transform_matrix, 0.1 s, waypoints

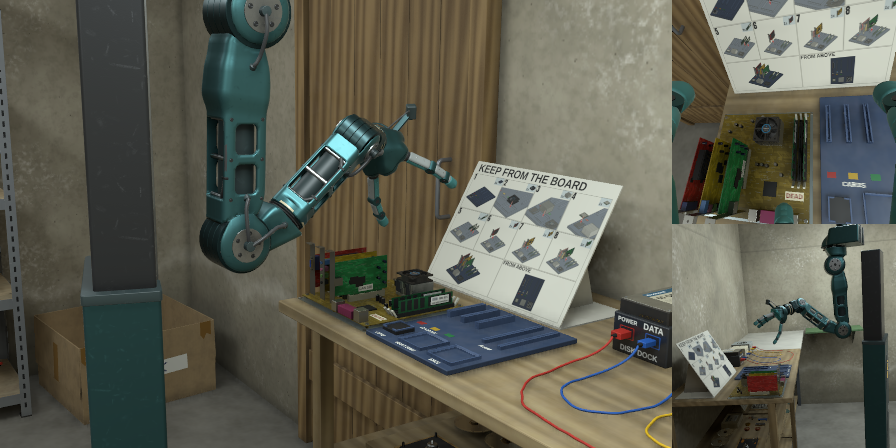R 417 213 261, 65 41 -64, -3 -83 -56, 148, tips 0 -84 153, 73 42 153, -73 42 153. Base. Camera -117 -1295 522, 24 95 -21, 97 -25 0
matrix: 0.760 -0.032 0.649 0.417 -0.387 -0.825 0.412 0.213 0.522 -0.564 -0.640 0.261; gripper: 0.148; thumb: 0.000 -0.084 0.153; index: 0.073 0.042 0.153; middle: -0.073 0.042 0.153
base: 0.000 0.000 0.000

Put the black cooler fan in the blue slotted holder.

matrix: 0.757 -0.046 0.652 0.417 -0.395 -0.827 0.400 0.212 0.521 -0.560 -0.644 0.261
base: 0.000 0.000 0.021
